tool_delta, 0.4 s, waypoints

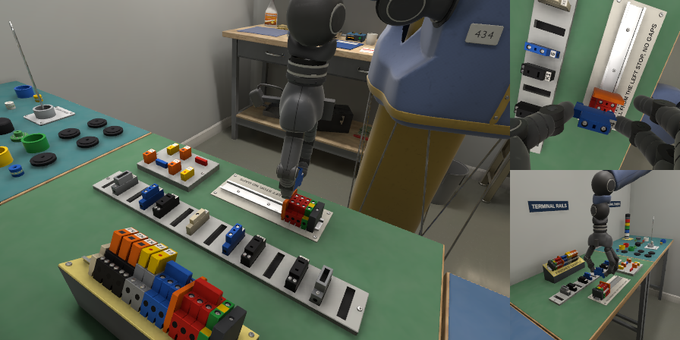R 84 302 430, 0 100 -2, 30 2 95, 61, tips 0 -37 177, 15 58 178, -15 35 178. Camera 418, 3 56 83, 100 -5 0

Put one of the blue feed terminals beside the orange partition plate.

R522527557499501500485t500511497i500500500m500483496
